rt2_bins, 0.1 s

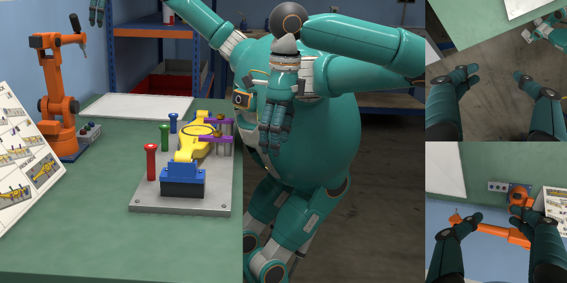R 546 -252 1218, 13 -21 -97, 31 94 -16, 46, tips 0 -32 146, 12 31 146, -12 31 147. L 296 464 1034, 0 -1 -100, -76 -65 1, 59, tips 0 39 145, 12 -38 147, -12 -38 147. Base. Camera 728 1178 1330, -35 -87 -34, -93 37 3

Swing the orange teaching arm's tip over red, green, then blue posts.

0 134 108 136 124 127 127 163 128 128 128 128 128 128 128 128 128 128 128 128 128 128 128 133 128 128 128 128 128 128 128 128 128 128 128 128
